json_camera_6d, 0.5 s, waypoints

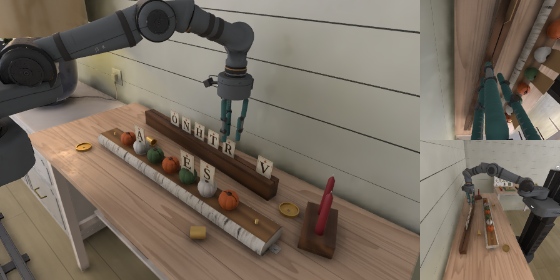R 65 -15 918, -4 87 49, 22 48 -85, 36. Base. Camera 570, 3 -87 -49
{"arm": {"position": [0.065, -0.015, 0.918], "rotation": [0.974, -0.071, 0.214, 0.221, 0.485, -0.846], "gripper": 0.036}, "base": [0.000, 0.000, 0.000]}

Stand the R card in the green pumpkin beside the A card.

{"arm": {"position": [0.064, 0.018, 0.935], "rotation": [0.974, -0.076, 0.212, 0.221, 0.491, -0.843], "gripper": 0.007}, "base": [0.000, 0.000, 0.000]}
